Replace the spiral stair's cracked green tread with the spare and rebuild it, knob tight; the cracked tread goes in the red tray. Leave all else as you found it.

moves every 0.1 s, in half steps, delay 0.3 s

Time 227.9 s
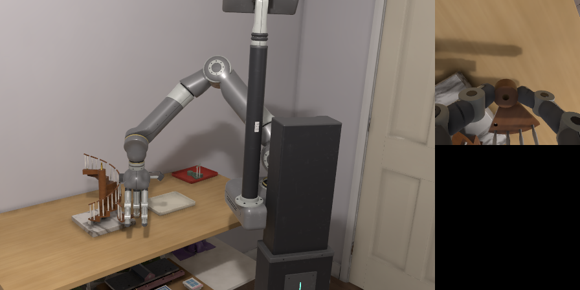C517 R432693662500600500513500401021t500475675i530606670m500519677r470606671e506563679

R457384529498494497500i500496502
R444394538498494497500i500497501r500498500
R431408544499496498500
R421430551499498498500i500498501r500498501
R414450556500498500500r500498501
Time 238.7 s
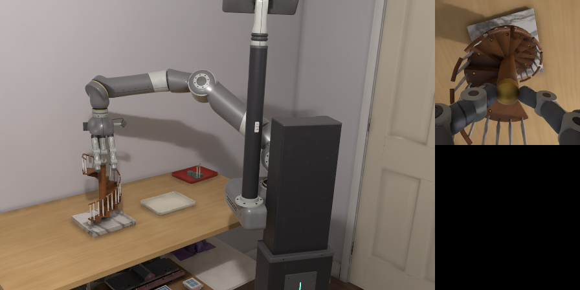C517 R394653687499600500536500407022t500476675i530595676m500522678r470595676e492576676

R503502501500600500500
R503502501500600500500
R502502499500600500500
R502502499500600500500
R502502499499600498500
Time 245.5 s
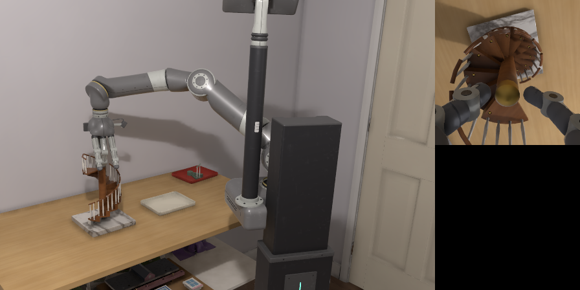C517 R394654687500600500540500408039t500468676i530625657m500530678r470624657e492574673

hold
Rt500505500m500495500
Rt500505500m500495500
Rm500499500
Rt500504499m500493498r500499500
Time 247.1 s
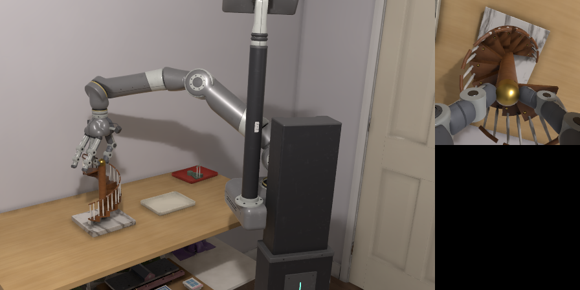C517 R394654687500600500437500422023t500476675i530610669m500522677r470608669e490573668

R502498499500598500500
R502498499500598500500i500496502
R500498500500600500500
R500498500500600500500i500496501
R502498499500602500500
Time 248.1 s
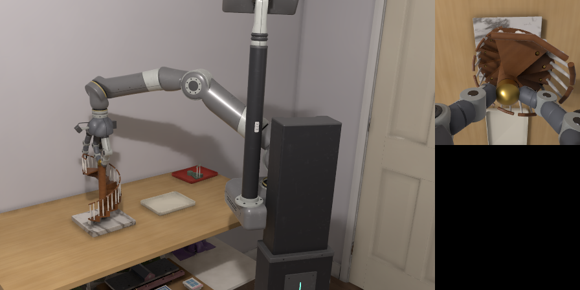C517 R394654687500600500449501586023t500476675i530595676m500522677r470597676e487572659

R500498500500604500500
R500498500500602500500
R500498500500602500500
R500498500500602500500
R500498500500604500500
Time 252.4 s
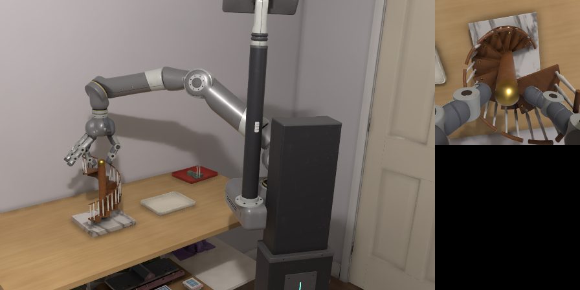C517 R394654687500600500418500443038t500468676i530624657m500530678r470623658e490572666

R500498500500402500500
R500500500500402500500e503508519
R500500500502410499500e506514530
R500500500500448500500
R500500500
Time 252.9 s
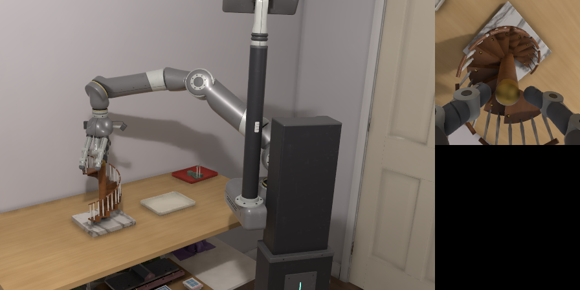C517 R394654687500600500498500400038t500468676i530624657m500530678r470625657e491573670

R501500497500500500500
hold
Rt500504500m500495500
R501498502500500500500
Rt500504500m500495500
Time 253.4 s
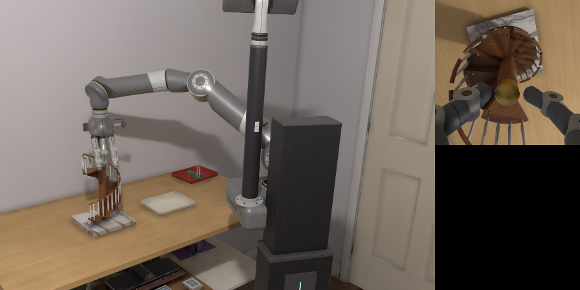C517 R394654687500600500540500408038t500468676i530624657m500530678r470625657e491575674

Rt500504500m500495500
Rt500504500m500495500
Rt500504500m500499500
Rt500500501m500498499
Rt500509497i500496503m500484494r500496504
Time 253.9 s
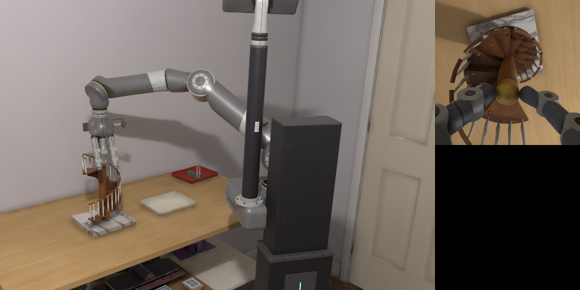C517 R394654687500600500540500408028t500473676i530624657m500524678r470625657e491575674

R502500499500510500500t500517493i500493506m500471487r500493506
R502500499500546500500t500523490i500492506m500464483r500493506e496494483
R501498502500582500500i500492506m500466484r500492506
R500498500500598500500i500492506m500466484r500492506
R501498502500600500500i500492505r500492506
R501498502500598500500i500492505r500492505
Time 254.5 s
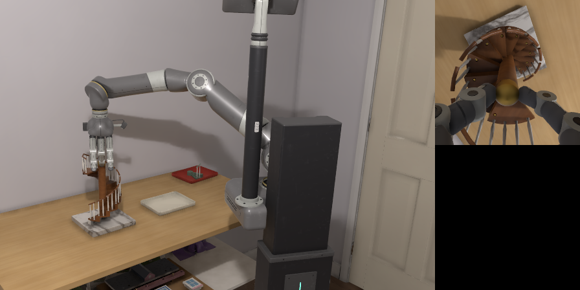C517 R394654687500600500517500401022t500475675i530617663m500521677r470619662e491575673

R500498500500598500500i500492505r500492505
R502498499500598500500i500492505r500492505
R503498501500598500500i500492504r500492505
R503498501500600500500i500492504r500493504
R502498499500598500500i500493504r500496502
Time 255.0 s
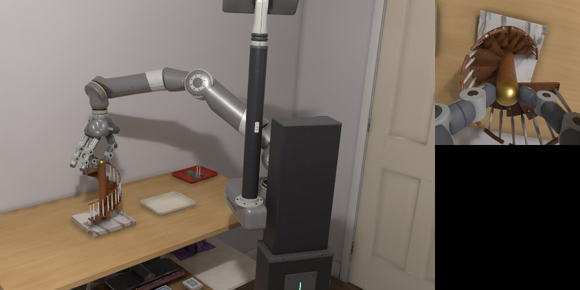C517 R394654687500600500429500429022t500476675i530605671m500521677r470606671e490573669

R502498499500598500500
R502498499500600500500
R503498501500598500500r500498500
R502498499500598500500
R502498499500598500500r500497501
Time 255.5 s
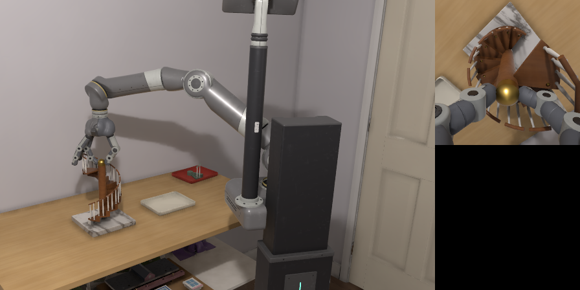C517 R394654687500600500401500517022t500476675i530595676m500521677r470599675e489572665

R502498499500600500500
R502498499500602500500
R502498499500604500500
R502498499500602500500
R502498499500602500500
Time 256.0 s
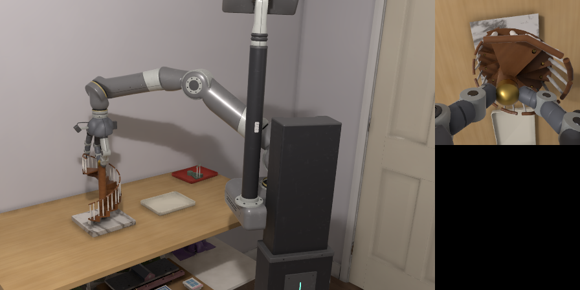C517 R394654687500600500457500590022t500476675i530595677m500521677r470596676e488571660

R502498499500604500500
R502498499500604500500
R502498499500602500500
R502498499500602500500
R502498499500604500500
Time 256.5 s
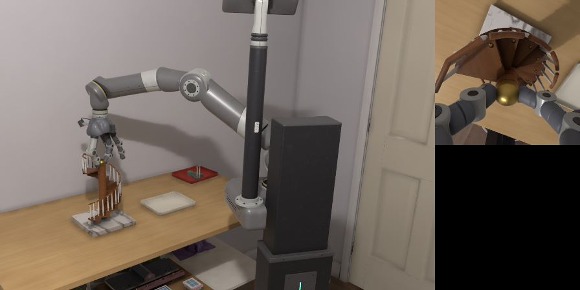C517 R394654687500600500553500585022t500476675i530595677m500521677r470595676e487571655

R500498500500604500500
R500498500502602499500
R500498500502592499500
R500498500500556500500
hold
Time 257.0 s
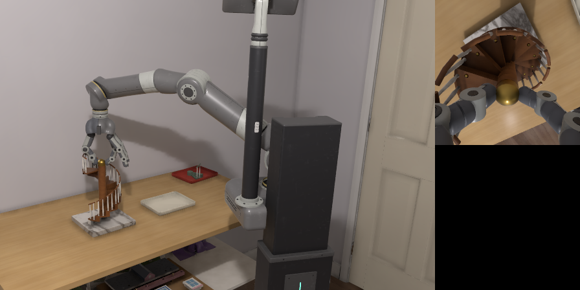C517 R394654687500600500600500502022t500476675i530595677m500521677r470595676e485572650

hold
Rm500468486r500499500
Rt500510497m500484495
Rt500499500m500499500r500501500
Rt500498500m500501500r500501500
Rt500497500m500502500
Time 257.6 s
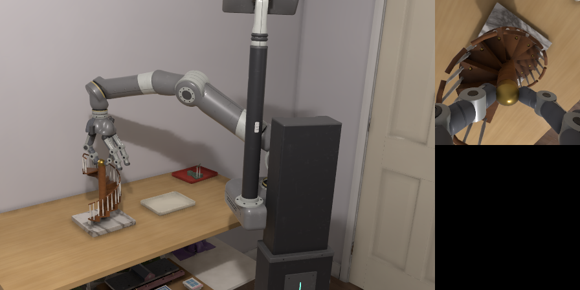C517 R394654687500600500595500468023t500476675i530595677m500522677r470594676e483573647

Rt500497500m500503500
R502500499501494502500t500495500i500510495m500505500r500509495
R502500499500456500500t500496500i500517491m500505500r500517491
R500500500500416500500i500518489r500520488
R499500503500400500500i500515490r500517488
R501500502500396500500i500512491r500512490
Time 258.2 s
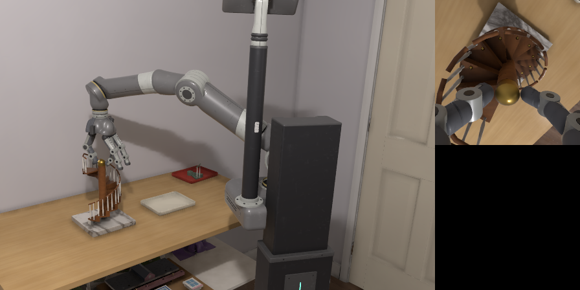C517 R394654687500600500597500475034t500470675i530600674m500527678r470600674e484573647

R502500499500396500500i500510492r500509493
R502500499500398500500t500499500i500507494
R500498500500398500500
R500498500498396501500
R501500502498396501500
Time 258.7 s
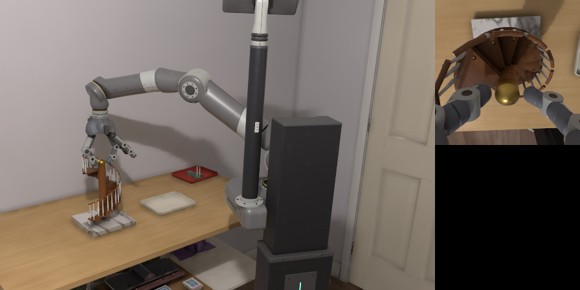C517 R394654687500600500576500565038t500468675i530621660m500530678r470624658e486572652

R501500502500398500500
R500498500500398500500
R500500500500396500500r500500499
R500500500500398500500
R502500499500402500500r500501499
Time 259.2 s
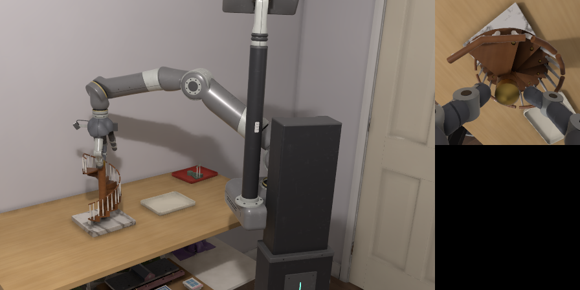C517 R394654687500600500487500599039t500468675i530624657m500530678r470624657e487571658

R502498499500402500500r500503497
R501498502500402500500r500503497
R501500502500402500500r500505496
R501500502502402499500r500503497
R502500499502402499500r500505496
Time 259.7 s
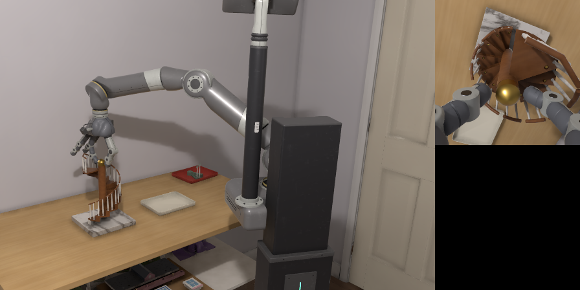C517 R394654687500600500411500545039t500468675i530624657m500530678r470621660e489571662

R500500500500402500500r500504496
R500500500499402498500r500504497
R500500500500402500500r500501499
R500500500500402500500
R502498499500402500500
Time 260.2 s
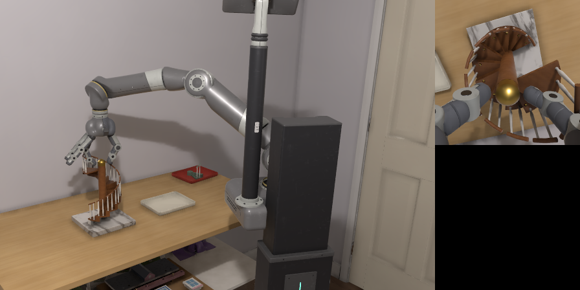C517 R394654687500600500412500453039t500468675i530624657m500530678r470624657e490572666

R500500500500402500500r500502498
R500500500500402500500
R500500500500402500500e505514533
R501500502500408500500e508522548
R502500503500444500500
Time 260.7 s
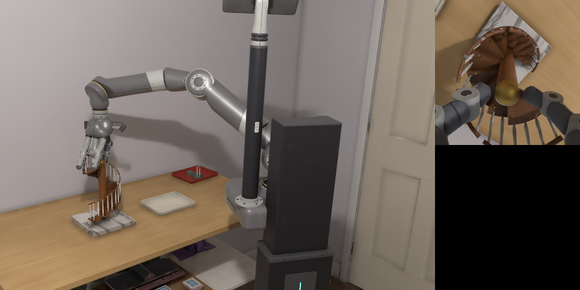C517 R394654687500600500487500401039t500468675i530624657m500530678r470623659e490574670

R500500500500482500500
hold
hold
Rt500503500m500496500r500502498
Rt500504500m500495500
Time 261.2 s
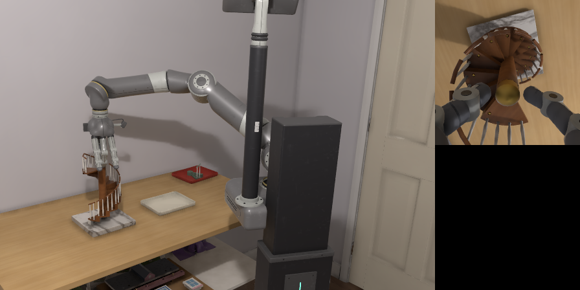C517 R394654687500600500540500408039t500468675i530624657m500530678r470623659e492576677

Rm500495500
Rt500504500m500495500
Rt500504500m500495500
Rt500504500m500499500
Rt500504501
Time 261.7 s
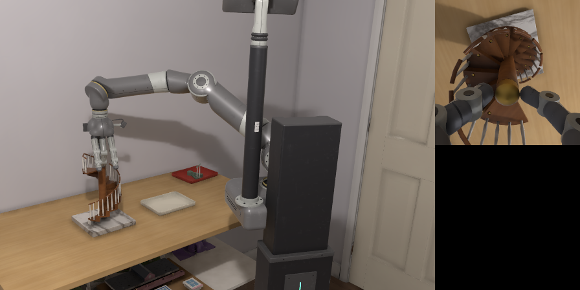C517 R394654687500600500539500408031t500471675i530624657m500525678r470622660e492577677

R501500502500508500500t500507498i500498502m500487495r500501499
R502500499500544500500t500515494i500495505m500473489r500498502e497490481
R502500499500584500500t500521490i500493506m500463482r500494505e492480457
R500498500500600500500i500492506m500464483r500492506
R500498500500600500500t500522491i500492506r500492506
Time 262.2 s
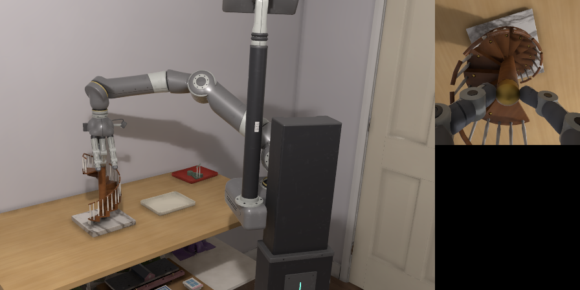C517 R394654687500600500533500406025t500475676i530624658m500523678r470621660e492576677

R501498502500598500500i500492506r500494504
R501498502500598500500i500492505r500498501
R501498502500598500500i500492505
R501498502500600500500i500493505r500502498
R501498502500600500500i500492504
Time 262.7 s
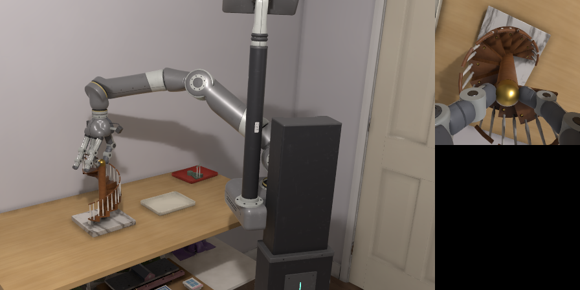C517 R394655687500600500444500417023t500475675i530612667m500521677r470607671e490574669

R501498502500598500500i500495502
R503498501500598500500i500500499
R503498501502600499500i500497501
R503498501500600500500i500494503
R503498501500600500500
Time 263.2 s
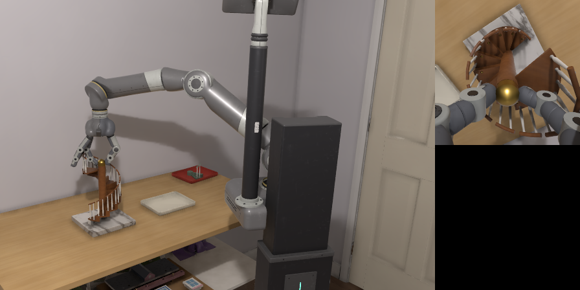C517 R394655687500600499400500498023t500476675i530600674m500521677r470602674e489573665

R503498501500602500500
R503498501500602500500
R503498501500602500500
R503498501500604500500
R503498501500604500500
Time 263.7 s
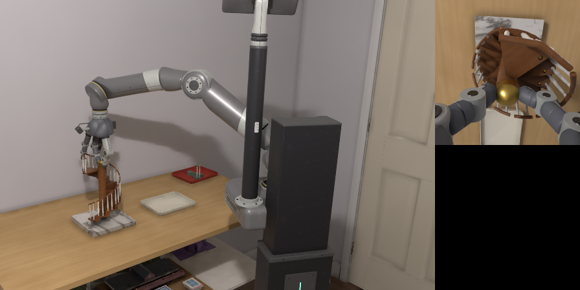C517 R394655687500600500442500581023t500476675i530596676m500522677r470602674e488572661

R502498499500604500500
R502498499500602500500
R502498499500602500500
R502498499500604500500
R502498499500604500500
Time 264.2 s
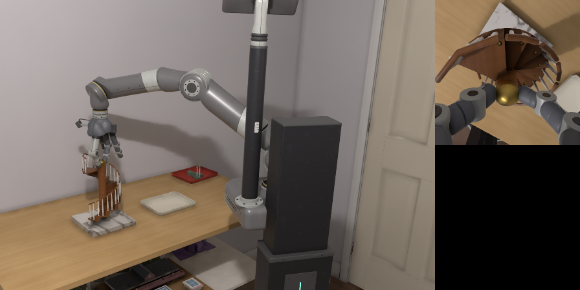C517 R394655687500600500537501593023t500476675i530595676m500521677r470602674e487571656

R502498499500604500500
R500498500500604500500
R500498500500604500500
R500498500500590500500
R500498500500552500500
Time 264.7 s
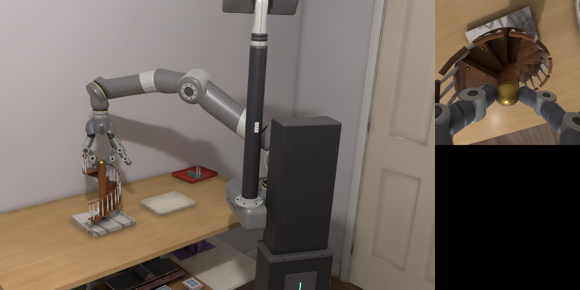C517 R394655687499600500598501520023t500475675i530595676m500522677r470602674e485572650

hold
hold
R500500500500520500500
R500500500500540500500
R502500499500546500500
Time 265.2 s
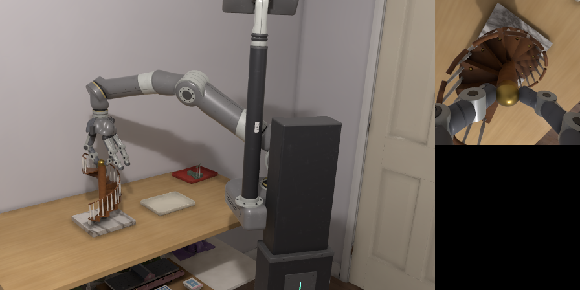C517 R394654687500600500595500469023t500476675i530595676m500522677r470602674e484573647

R499498496500544500500
R497498495500526500500
R497498495500510500500
hold
hold
